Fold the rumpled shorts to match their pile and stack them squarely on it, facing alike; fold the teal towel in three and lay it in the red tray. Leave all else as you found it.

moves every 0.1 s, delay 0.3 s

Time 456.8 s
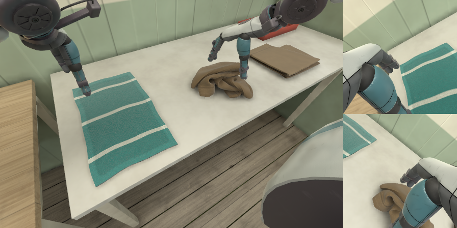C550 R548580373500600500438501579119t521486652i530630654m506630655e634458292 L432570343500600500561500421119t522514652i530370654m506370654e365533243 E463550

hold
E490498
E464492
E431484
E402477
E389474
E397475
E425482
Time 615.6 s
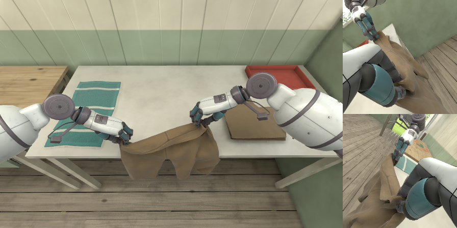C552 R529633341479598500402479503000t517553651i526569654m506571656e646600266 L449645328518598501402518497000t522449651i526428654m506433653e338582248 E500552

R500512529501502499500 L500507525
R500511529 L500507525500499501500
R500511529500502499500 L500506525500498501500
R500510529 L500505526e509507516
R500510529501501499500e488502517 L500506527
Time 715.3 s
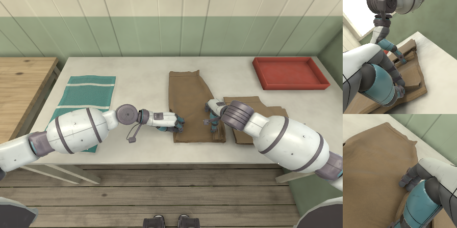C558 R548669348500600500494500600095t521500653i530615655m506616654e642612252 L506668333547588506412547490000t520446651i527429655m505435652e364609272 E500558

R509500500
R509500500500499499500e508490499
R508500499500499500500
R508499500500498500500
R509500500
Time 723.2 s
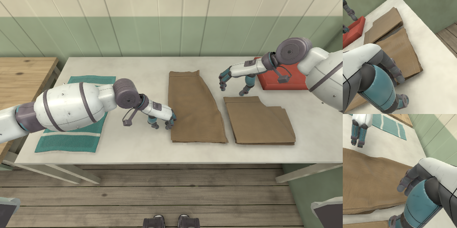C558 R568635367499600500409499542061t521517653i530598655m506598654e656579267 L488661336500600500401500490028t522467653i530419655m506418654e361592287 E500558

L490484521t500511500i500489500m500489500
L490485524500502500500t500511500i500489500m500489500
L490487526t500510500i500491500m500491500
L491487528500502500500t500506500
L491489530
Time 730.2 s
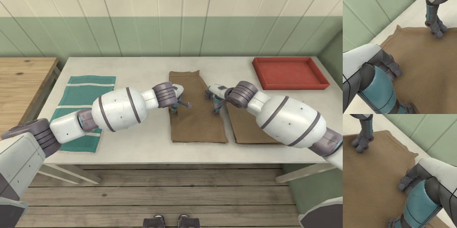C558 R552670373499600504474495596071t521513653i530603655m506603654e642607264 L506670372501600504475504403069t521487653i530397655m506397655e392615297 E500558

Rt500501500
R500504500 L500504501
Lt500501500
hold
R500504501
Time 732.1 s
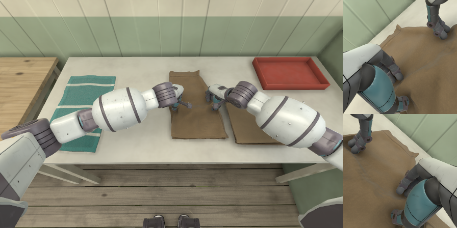C558 R552671373499600504474496596043t522530652i530592654m506595654e641607264 L506670372501600504475504403040t522470652i530410654m506408654e392615297 E500558

Li500501500m500502500
Rt500500501 Lm500501500
Rt501507500i500497500m500498500 Lt500505501i500498500m500498500
Rt501514499i500493499m500496499 L500504500t500508501i500495500m500495500
Rt502520498i500489499m500494499 Lt500509501i500495500m500495500
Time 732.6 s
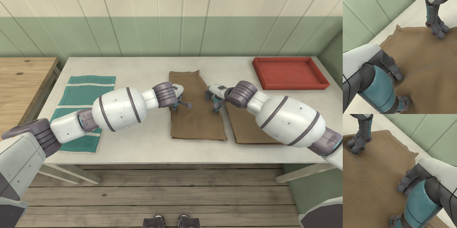C558 R552671373499600504474496596059t521518653i530597655m506597654e641607264 L506670373501600504475504403040t522470652i530410654m506410654e392615297 E500558

Rt502516498i500491499m500495499 Lt500510501m500496500
Rt501508499m500496500 Lt500510501m500498500
Rt500501500i500498500m500496500 Lt500510501
Rt499497501
Ri500501500m500499500 Lt500505500i500501500m500502500
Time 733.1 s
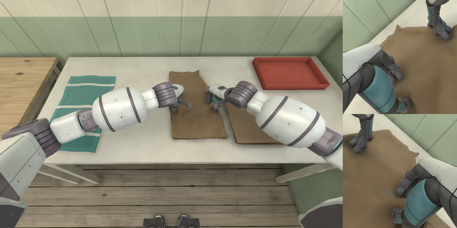C558 R552671373499600504474496596034t522535651i530587654m506592653e641607264 L506670373501600504475504403049t521475653i530405654m506405654e392615297 E500558

Rt499493502i500503501m500502501 L500504500t501498500m500501500
Rt499489502i500506501m500504501 Lt501492499i500504499m500502499
R501504500t499488502i500506501 Lt501488498i500506499m500503499
Rt500488501i500505500m500503500 L500504500t501488498i500506499
Rt500489500i500504500 Lt501492499i500504500
Rt500490500i500501500m500501500 L500503501t500498500i500501500
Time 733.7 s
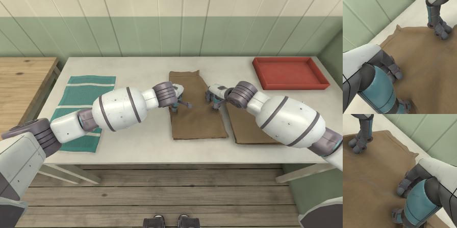C558 R552671373499600504474495596037t522533652i530589654m506591654e641607264 L506670372501600504475504403051t521477653i530407654m506406654e393615297 E500558

Rt500492500 L500504501t500501501
Rt500493501 Lt500502501
Lt500503502i500499501m500501501
Rt501498501 Lt500503501
R500506500t501509499i500495499m500498499 Lt500505501i500499501
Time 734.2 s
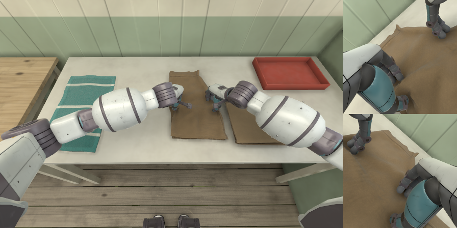C558 R552671373499600504474496596051t521522652i530594655m506593654e641607264 L506670372501600504475504403038t522468652i530411654m506408653e392615297 E500558

Rt502519497i500489498m500494499 Lt500506501i500499500
Rt502526495i500484497m500492498 Lt500507501
R501504501m500493499 Lt500508501i500499500
Rt501508499i500494500m500495500 Lt500509501i500499500
R501503500t500499501i500499500 Lt500507501i500501500m500502500
R500504500t499491503i500505502m500501501 L500504499
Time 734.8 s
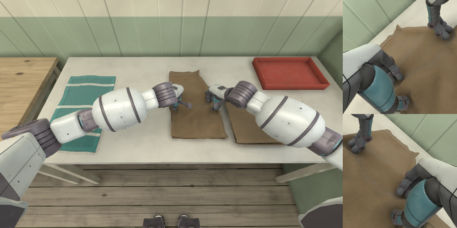C558 R552671373499600504474496596030t522536651i530583653m506589653e641607264 L506670373501600504475504403039t522469652i530410655m506409654e392615297 E500558

Rt499485503i500509502m500504501 Lt500500501i500502500m500501500
Rt499484503i500510502 Lt500495500i500504500m500501500
Rt499484503i500509501m500504501 Lt500494499i500504499m500502499
Rt499486503i500507501
Rt499487502i500505501m500502501 L500505501t501498500m500502500
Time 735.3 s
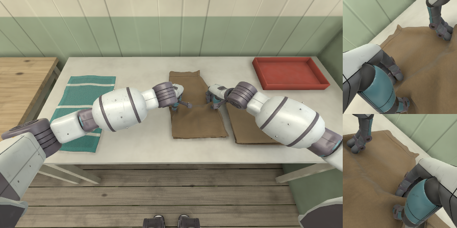C558 R552671373499600505474495596024t522540651i530581653m506586653e641608264 L506670373501600504475504403041t521472653i530411655m506410655e393615297 E500558

Rt500488502i500504501 Lm500501500
R501506499t500498501i500500499 Lt501497500i500502500m500501500
Rt501505499i500496499m500498499 Lt501493499i500504499m500502499
R501506499t501511498i500492499m500496499 Lt501494500i500504500m500502500
R501505500t502515497i500490499m500495499 L500504501t501497500i500502500
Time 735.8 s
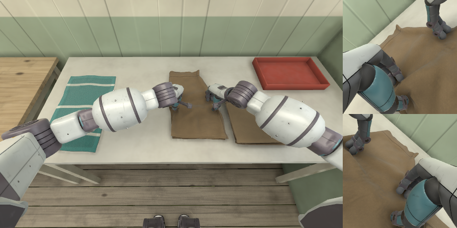C558 R552671373499600504474495596043t521527653i530592655m506590655e641608264 L506670373501600504475504403035t521468652i530414654m506412654e393615297 E500558

Rt502521495i500487497m500493498 Lt501494499i500505500m500503500
Rt502521495i500487497m500493498 Lt501493498i500506499m500504499
Rt501511497i500492498 Lt500496500i500504500m500503500
R500503500t500500501i500499500m500497500 Lt500500501i500501500
Rt499495502i500501501m500499501 Lt500502501i500499500
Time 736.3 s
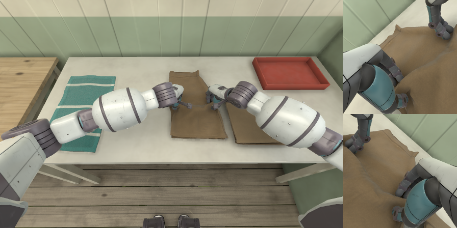C558 R552671373499600504474496596021t522542650i530581653m506585653e641607264 L506670372501600504475504403028t522464652i530417654m506414654e392615297 E500558

Rt499494502i500502501 Lt500502501
Rt499493502i500503501 Lt500503501
Rt499494502i500503501 Lt500504501
Rt499494502m500500501 Li500500501
Rt499494502i500503501
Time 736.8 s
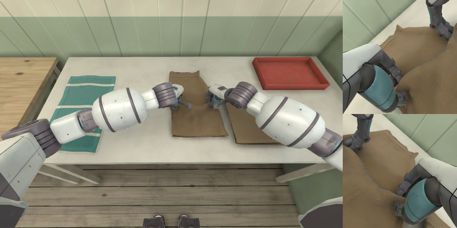C558 R552671373499600505474495596012t523547650i530577653m506581653e641608264 L506670372501600504475505403022t522460652i530419654m506417654e392615297 E500558

Lt499504501i500499500
hold
Rt499495501i500502501
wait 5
Rt500495501i500502500m500501500 L500505500t500505501
Rt500493501i500503500 L500504500t500506501
Rt500492501m500502500 Li500499501m500500501
Rt500494502i500500501m500499501 Lt500504502
Rt500498501i500500501m500499500 Lt500501501
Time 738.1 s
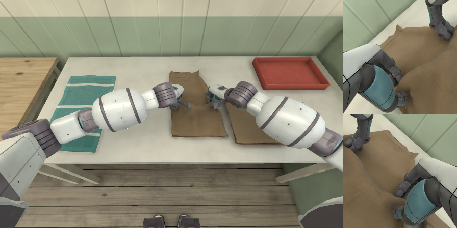C558 R552671373499600505474495596020t522541652i530580654m506581654e641608264 L506670373501600504475505403023t522461652i530418654m506417654e393615297 E500558

Rt500504500i500497500m500498500 Lt500495499i500504499m500502499
Rt501508498i500495498m500496498 Lt501491498i500508498m500505499
R501504500i500494498m500496499 Lt501491498
Rt501508498i500494498m500496499 Lt501488497i500509498m500505499
Rt501508498i500494499m500496499 Lt501487496i500510497m500505498
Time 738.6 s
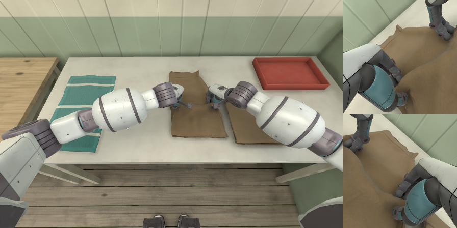C558 R552671373499600505474495596021t521540652i530580654m506581654e641608264 L506670372501600504475504403022t522460652i530419654m506418654e393615297 E500558

R500504500t502516495i500490497m500494498 Lt501486496i500511497m500506498
Rt501515495i500490497m500494498 Lt501491497i500508498m500504499
Rt501512496i500492497 L499504500t501493498
Rt500509497i499493498m501496499 Lt500496499i500505499
R501505500t500506499i499495499 Lt500499500i500504499m500501500
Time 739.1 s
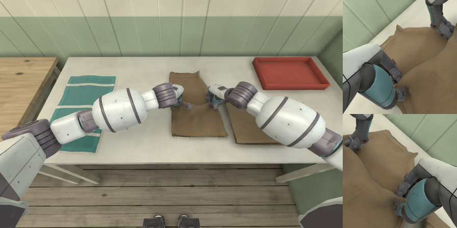C558 R552671373499600505474495596006t523549650i530573653m506577653e641608264 L506671372501600505475505403005t522450650i530425653m506424653e392615297 E500558

Rt500503500i500497500m500497500 Lt499501501i500502500
Rt499501500i500498500m500498500 L500505500t499503501i500501500m500500501
Rt499503500i500497500m500497500 Lt499502501
Lt500498500i499504499m500502500
Rt500506498i500495498m500496499 Lt500495499i499506498m500503499
R501505500t500512496i500491497m500493498 Lt501488496i499511497m500505498
Rt501515494i500489496 L499504500t502483493i500514495m500507497
R500504500t502523490i499483494m500490496 Lt503476489i500519493m501510496
Rt502526489i499481493m501489496 Lt503475488i500520492m501510496
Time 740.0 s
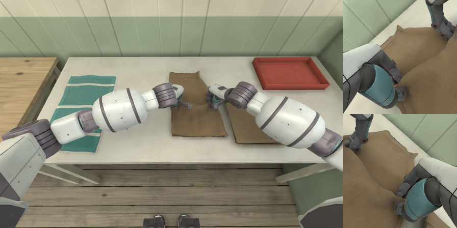C558 R552671373499600505474495596005t523549651i530573653m506576654e641608264 L506671373501600505475505403005t522451651i529426654m506425654e393615297 E500558

R501504500t502527488i500480492 Lt503474488
Ri500480492m501489496 L500504500i499520492
Rt503528487i500479491m500488495 Lt503474488m500510496
Li499521492
hold
Rt502529487 Lt503473488m501510496
hold
Lm501511496
L500505500
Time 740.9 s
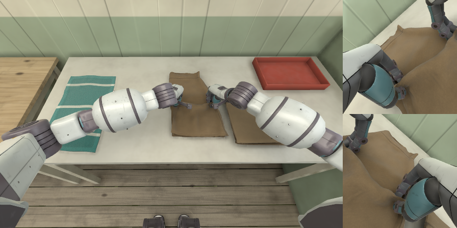C558 R552671373499600505473495596003t524550651i531573654m505573654e641608264 L506671373501600505475505403002t523449651i531427654m506427653e393615297 E500558

Li498522491
Lt503472487
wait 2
R501502500 L500503499
R501500500 L500500499
R501496500 L500496500
R501491500500501500500 L500491500500500500500
R500486500501500500500 L500487500501500499500
R500485499501500500500 L500485500
R500484499501500500500i498478491 L499484499501501500500
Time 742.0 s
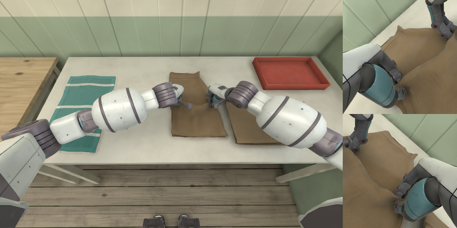C558 R552670372499600505474495596003t524550651i531573654m505573654e642607263 L506669372501600505475505403002t523450651i530427654m506428654e392615296 E500558

R500485500501500500500 L499484500501501500500
R500485500501500500500 L500485500501500500500
R501485500501500501500m501489495 L500486499e497494504
R501484499 L500486499501500500500e497493504
R500484499501501500500 L500485499e497494503
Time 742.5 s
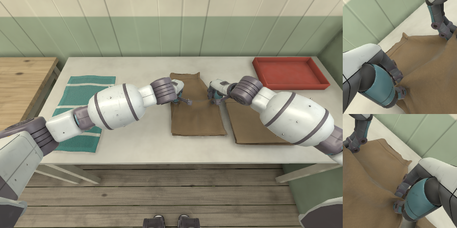C558 R552661372499600507474493596003t524550651i531573654m505573654e643605264 L506661372502600507474507404002t523450651i530427654m506428654e391613297 E500558

R500486500501501500500 L500486499501500499500e498496502
R500489500 L499489500
R500491500 L499492500
R500494500 L500494500
R500497500501500500500 L500497500
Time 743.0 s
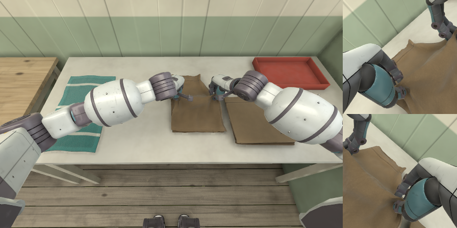C558 R552654373498600509474491596003t524550651i531573654m506572654e645602264 L506654372503600509474509404002t523450651i530427654m506428654e390611299 E500558

hold
R500501499500500500500
L500500499
hold
hold
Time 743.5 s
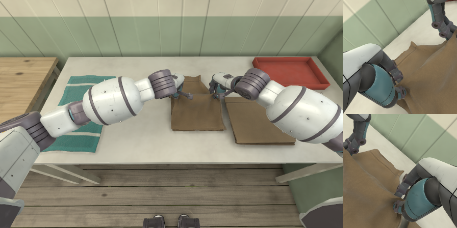C558 R552651372497600510474490596003t524550651i531573654m506572654e646601264 L506651372503600509474509404002t523450651i530427654m506427654e389610300 E500558

hold
R500496500 L500497500501500500500
R500492500501500500500 L500492500
R501486500 L500485500501500500500
R501482499501500500500 L500481499501500500500
R501477499502500500500 L500477499502500499500
R500475499502500501500 L500475499502500499500e497491506
R500473499502500501500 L500474499502500500500e498490507
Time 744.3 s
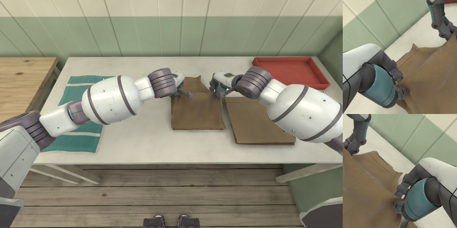C558 R552648372497599510474489596003t524550651i531573654m506572654e646600264 L506648372503599510474511404002t523450651i530427654m506427654e389609300 E500558

R500473499502500501500 L500474499502500500500e499490507
R500475499502500500500 L500475499502500500500e499492506
R500476499502500500500 L500475500502500499500e499492506
R500475500502500501500 L500474500502500499500e499492507
R500474500502500501500e506488503 L500475500502500500500e500492506
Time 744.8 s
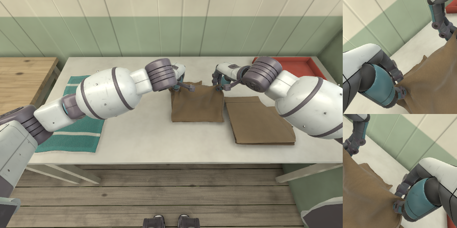C558 R552635372496599514474485595003t524550651i531573654m506572654e649596265 L506635372504599514475514404002t523450651i530427654m506427654e388605303 E500558

R500476499502500500500 L500476499502500500500m500511495e500493506
R501475499502499500500 L500475499502499500500e500492506
R501477499502499501500 L500477499502499499500e500492506
R501475501502500501500 L501475500503500499500
R501475503502500501500 L501475503
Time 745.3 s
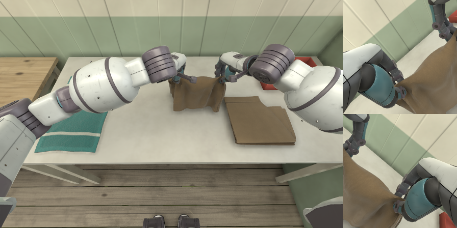C558 R552622372495598518474481595003t524550651i531573654m506572654e651591266 L506622372505598518475519405002t523449651i530427654m506427654e388601306 E500558

R502474506502500501500 L502474506502500500500
R505474509503500500500 L504473509503500500500
R506475511503500500500 L506474511503500499500
R507476514503500501500 L506477513502500499500e507489512
R507480515502500501500 L506481514502500500500e507489512
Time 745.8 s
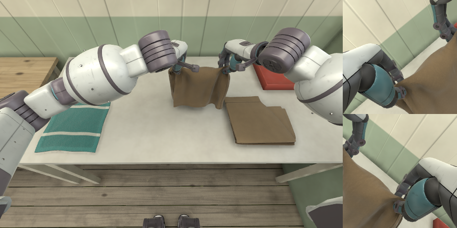C558 R553609374494597522474478594002t524550651i531573654m506572654e653587268 L507610373506597522475523406002t523449651i530427654m506428654e389597310 E500558

R507485515502500501500 L506485515503500500500e507492510
R508489515502501500500 L507489515503500499500e508495507
R509492515502500500500 L508492516
R509492516502500501500 L508492516502500499500
R510495517502500501500 L509494517
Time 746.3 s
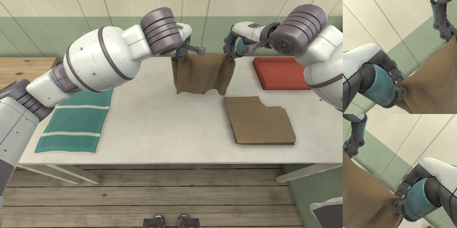C558 R556598381493596526474473593002t524550651i531573654m506572654e653584271 L510598380506596526475527407002t523449651i530427654m506428654e393592315 E500558

R511495519 L510495518502500500500
R512495520502500500500 L511495520502500500500
R512496521 L512496521502500499500
R513497521502501500500 L513496522502500499500e513495509
R514496522502500501500 L514496522
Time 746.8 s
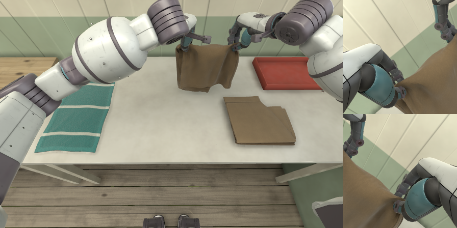C558 R561595390492596528474471592002t524550651i531573654m506572654e652583273 L514595389507596529476530408002t523449651i530427654m506428654e398590319 E500558

R515497524502500501500 L514497523502500500500
R516497524502500500500 L515498524502500499500
R514499523502500500500 L514499523502500499500
R513499520t502529487 L512499521
R510499516e499497505 L510498516
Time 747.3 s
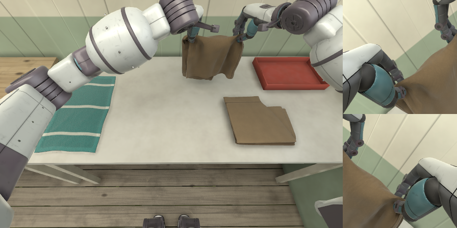C558 R568593401491595531475468591002t524550651i531573654m506572654e650583276 L521593401508595531476532408002t523449651i530427654m506428654e406588324 E500558

R507498511501501500500 L507499511
R503499505m501489495
R501499501501500500500 L500499501501500500500
hold
hold
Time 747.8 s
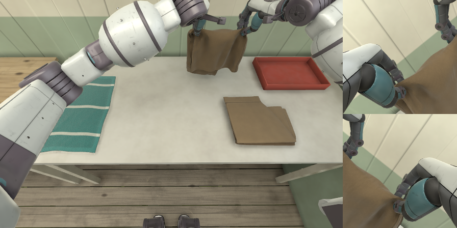C558 R573593411491594532475467591002t524550651i531573654m506572654e649582279 L527593410508594532476533409002t523449651i530427654m506428654e414587327 E500558

hold
hold
L500500500
hold
hold
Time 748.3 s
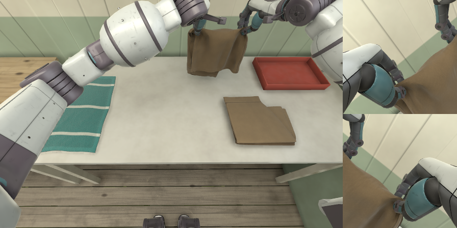C558 R574593411491594533475466591002t524550651i531573654m506573654e649582279 L527592411508594533476534409002t523449651i530427654m506428654e414587327 E500558

hold
hold
hold
hold
hold
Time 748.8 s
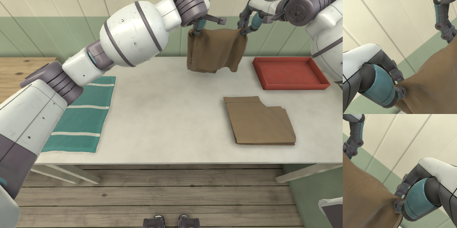C558 R574593411491594533475466591002t524550651i531573654m506573654e649582279 L527593411508594533476534409002t523449651i530427654m506428654e414587327 E500558

hold
hold
hold
hold
hold
